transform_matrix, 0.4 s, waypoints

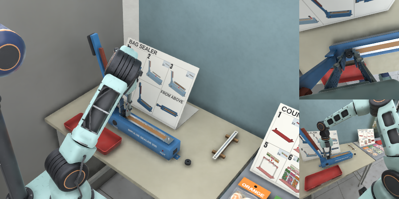R 506 171 98, 0 0 -100, 1 -100 0, 25. Base. Camera -425 -657 1143, 63 47 -62, 61 -80 1
matrix: 1.000 0.007 0.000 0.506 0.007 -1.000 -0.004 0.171 0.000 0.004 -1.000 0.098; gripper: 0.025
base: 0.000 0.000 0.000

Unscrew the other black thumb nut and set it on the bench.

matrix: 1.000 0.008 0.000 0.506 0.008 -1.000 -0.004 0.171 0.000 0.004 -1.000 0.100; gripper: 0.041
